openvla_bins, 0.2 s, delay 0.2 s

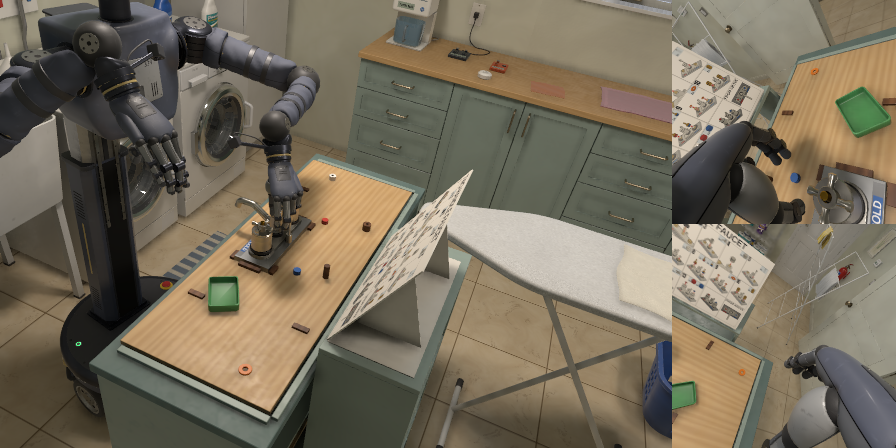R -312 -95 952, -12 80 58, 83 41 -39, 96, tips 15 -12 123, 21 106 124, 4 106 125, -13 107 122, -28 104 102. L -145 -13 1315, -12 81 58, -35 -58 73, 49, tips 15 -15 124, 23 -78 125, 6 -79 125, -10 -41 66, -21 -39 59. Base. Camera 1774, 12 -80 -58

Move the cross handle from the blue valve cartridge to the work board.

128 128 128 128 128 128 255 128 128 128 128 128 128 128 128 128 128 128 128 128 128 128 121 136 137 128 128 128 129 128 128 128 128 128 128 128 128 128 128 128 128 128 128 128 128 128 128
